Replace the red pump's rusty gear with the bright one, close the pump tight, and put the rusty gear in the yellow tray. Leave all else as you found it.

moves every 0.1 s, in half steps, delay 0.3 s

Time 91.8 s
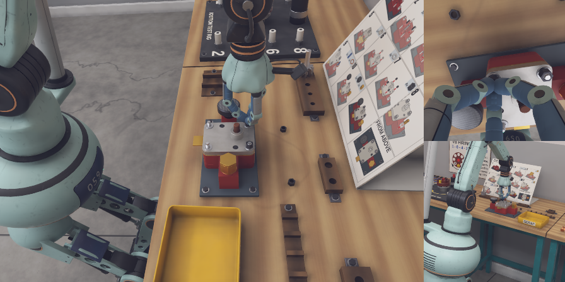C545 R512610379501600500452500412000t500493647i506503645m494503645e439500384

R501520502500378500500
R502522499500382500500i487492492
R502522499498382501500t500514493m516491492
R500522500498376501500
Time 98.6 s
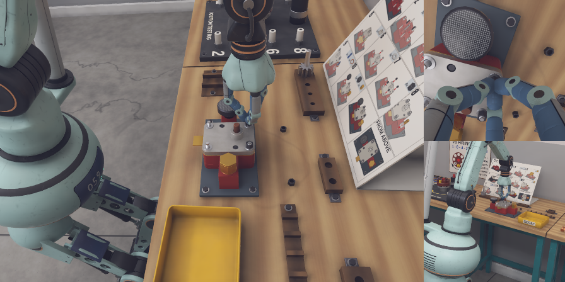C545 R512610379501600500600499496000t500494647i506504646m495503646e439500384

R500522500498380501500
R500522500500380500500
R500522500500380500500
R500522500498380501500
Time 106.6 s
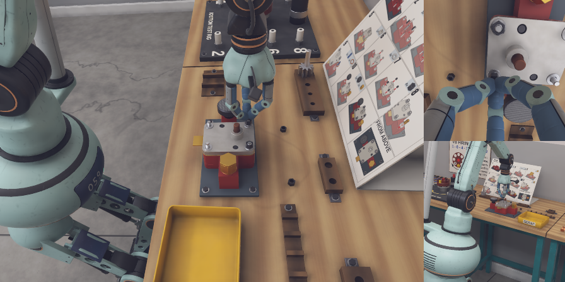C545 R512607379501600500431500572000t500494648i507504647m496504647e437499384

R500500500501618502500m505497497
R500500500501618502500i495497497
R500500500501620502500
R500500500501620502500
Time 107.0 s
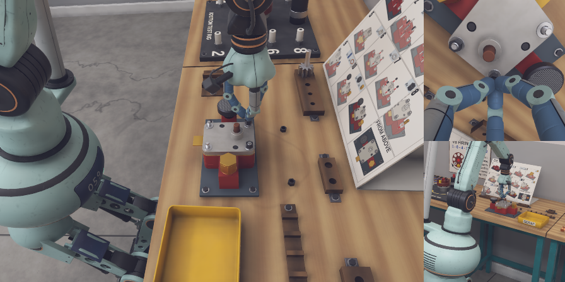C545 R512607379500600500502500600000t500493647i508503647m495504647e437499384

R500500500501620502500
R500502500501616502500m504497498
R500502500501618502500
R500500500500618500500t500504498m504498498
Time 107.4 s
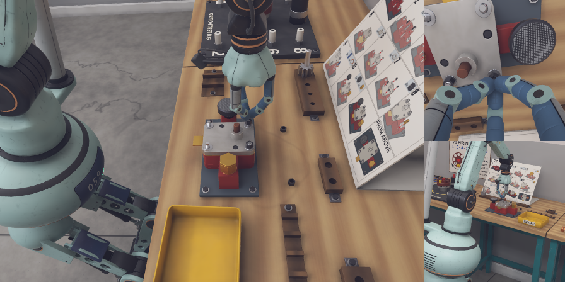C545 R512607379500600501586499551000t500493647i508503647m495504647e437499384

R500500500500616500500t500504497
R500500500501620502500
R500500500501620502500
R500500500501616502500
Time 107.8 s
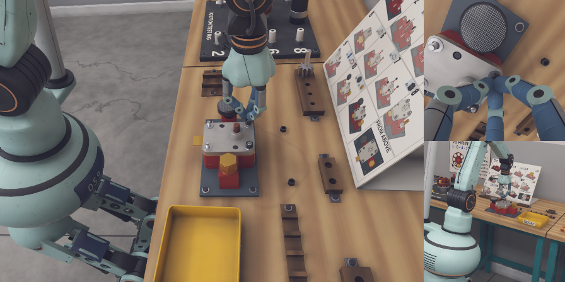C545 R512607379501600500594499465000t500492647i508503647m495504647e437499384

R500500500501620502500t500505498
R500500500500618500500
R500500500500618500500
R500500500501620502500
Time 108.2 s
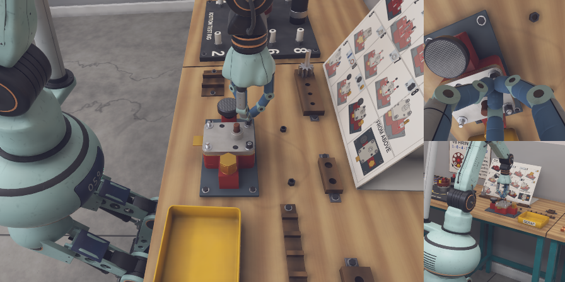C545 R512607379500600500541500409000t500492647i508503647m495504647e438499384

R500500500501618502500
R500500500500616500500
R500504500500618500500
R500512500501614502500
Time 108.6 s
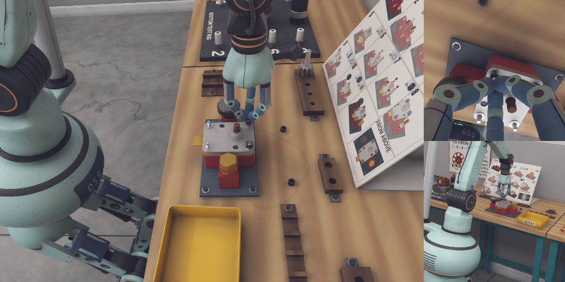C545 R513607379500600501444500417000t500492647i508503647m495504647e438499384

R500520500501548502500i496498497
R500526500500452500500
R500522500499398498500
R502520499499382498500t500507496i492496496m506496497
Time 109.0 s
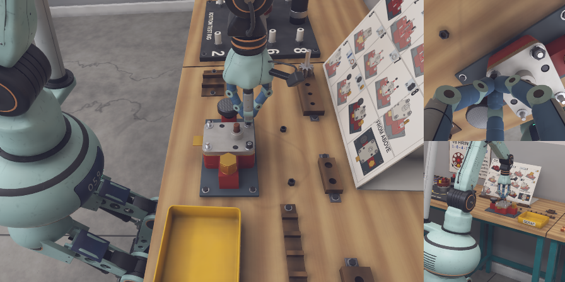C545 R513609379500600501404500472000t500492647i508503647m495504647e439500384

R502520499497380500500t500511494i486493492m511493494
R502518499498378501500t500514493i484492491m513492492
R500518500500378500500
R500518500500380500500t500514494m513491493
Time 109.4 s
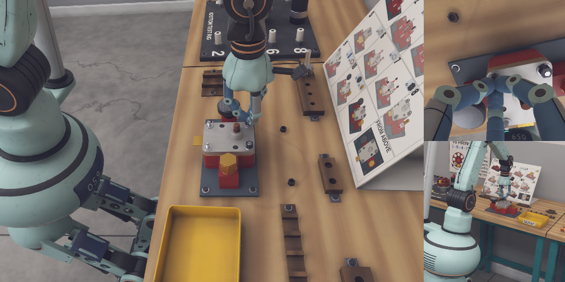C545 R512609379501600500456500410000t500493646i508503646m496504645e439500384

R500518500498382501500
R500518500498378501500
R502520499500380500500t500514493i484492491m514490492
R502520499500378500500
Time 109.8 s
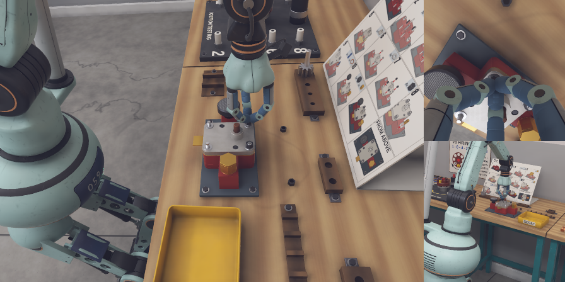C545 R512609379501600500533500406000t500494647i508503646m497504645e439500384

R500520500498378501500
R500520500498378501500
R502520499498378501500
R500520500500380500500
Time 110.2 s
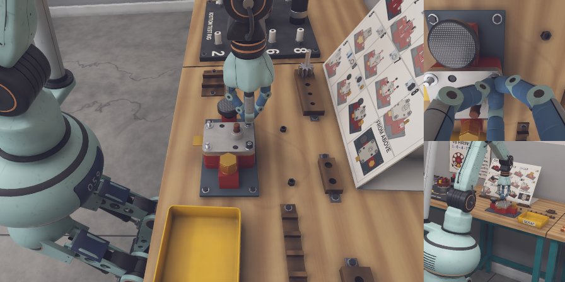C545 R512609379501600500594499466000t500495647i508503647m497504646e439500384

R500520500500380500500
R500520500498378501500
R501520502497378500500
R501520502498378501500
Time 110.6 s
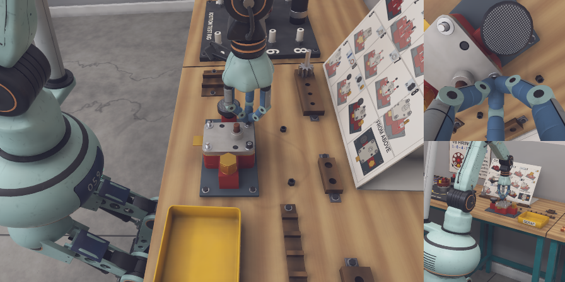C545 R512609379501600501585499553000t500495647i508504647m497504646e438500384

R500520500498380501500
R500520500498380501500
R498520501498378501500
R498520501500378500500
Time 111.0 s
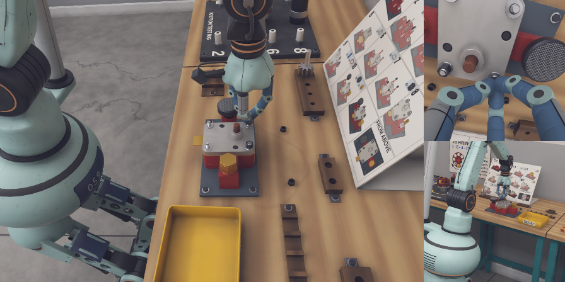C545 R513609379501600500512500599000t500495647i508504647m497504646e439500384

R500520500500378500500
R499520498497380500500
R497506500497414500500
R497488500500462500500
